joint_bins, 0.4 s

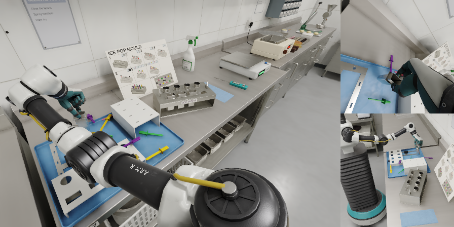R joints 67 1 43 -28 -91 28, 659 -327 1026, -26 -13 -96, 77 -63 -13, 10, tips 15 30 124, 15 64 125, 6 45 62, -10 43 56, -22 42 51. Torso joints 357. Base. Head -57 38. Camera 55 -76 1470, 41 -66 -63, -84 -54 3

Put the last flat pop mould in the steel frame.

128 128 129 128 127 128 0 128 128 128 128 128 128 128 128 128 128 128 128 128 128 128 128 128 128 128 128 128
